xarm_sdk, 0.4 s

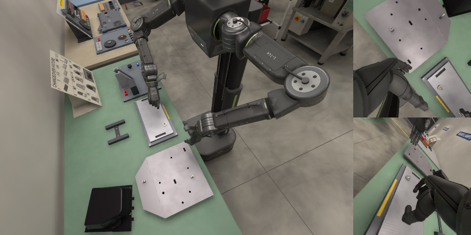R 415 59 961, 10 1 -99, 20 98 3, 23, tips 14 15 91, 14 64 92, 6 37 62, -9 33 55, -18 33 50. L 352 331 1021, 23 -84 -48, -17 -52 84, 81, tips 13 11 103, 17 -89 104, 3 -90 105, -11 -90 102, -24 -88 86. Base. Camera 469 699 1701, -13 -56 -82, -92 38 -11
right.set_servo_cartesian([414.8, 58.8, 961.1, 178.3, 5.7, 168.0])
right.set_gripper_position(244)
right.move_thumb(13.5, 14.6, 90.6)
right.move_index(13.5, 63.8, 92.0)
right.move_middle(5.6, 36.8, 61.9)
right.move_ring(-8.7, 33.5, 55.1)
right.move_little(-18.3, 32.9, 49.8)
left.set_servo_cartesian([351.6, 331.0, 1021.4, 120.1, -15.2, 6.8])
left.set_gripper_position(850)
left.move_thumb(12.7, 10.6, 103.2)
left.move_index(17.4, -89.0, 104.3)
left.move_middle(3.5, -89.8, 105.2)
left.move_ring(-10.6, -89.7, 102.2)
left.move_little(-23.7, -87.9, 85.7)
base.move(0.0, 0.0, 0.0)

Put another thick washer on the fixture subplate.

right.set_servo_cartesian([405.5, -56.7, 962.2, 179.0, 6.2, 170.8])
right.move_thumb(13.5, 14.5, 90.6)
right.move_middle(5.6, 36.6, 61.5)
right.move_ring(-8.7, 33.4, 54.7)
right.move_little(-17.8, 32.8, 49.2)
left.set_servo_cartesian([351.6, 331.4, 1021.3, 120.1, -15.2, 6.7])
left.move_thumb(12.6, 10.4, 103.3)
left.move_index(17.3, -89.1, 104.5)
left.move_middle(3.8, -89.2, 104.9)
left.move_ring(-10.1, -89.1, 102.6)
